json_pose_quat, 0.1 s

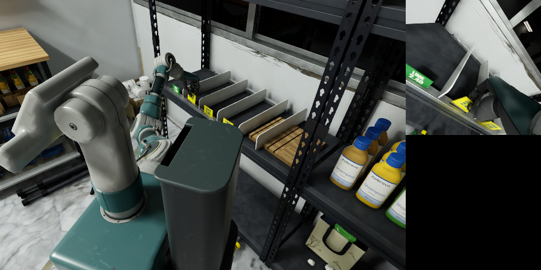R 222 -798 731, -18 1 -98, -58 -81 10, 0, tips 15 40 124, 24 52 126, 6 54 125, -10 43 56, -22 42 51. Base. Camera -159 205 1360, 23 -73 -64, -95 -32 1
{"arm": {"position": [0.222, -0.798, 0.731], "rotation": [0.024, 0.947, -0.306, -0.090], "gripper": 0.000, "thumb": [0.015, 0.040, 0.124], "index": [0.024, 0.052, 0.126], "middle": [0.006, 0.054, 0.125], "ring": [-0.010, 0.043, 0.056], "little": [-0.022, 0.042, 0.051]}, "base": [0.000, 0.000, 0.000]}

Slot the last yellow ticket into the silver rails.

{"arm": {"position": [0.221, -0.799, 0.727], "rotation": [0.022, 0.946, -0.310, -0.088], "thumb": [0.018, 0.056, 0.118], "index": [0.021, 0.042, 0.122], "middle": [0.006, 0.046, 0.121], "little": [-0.021, 0.041, 0.051]}}
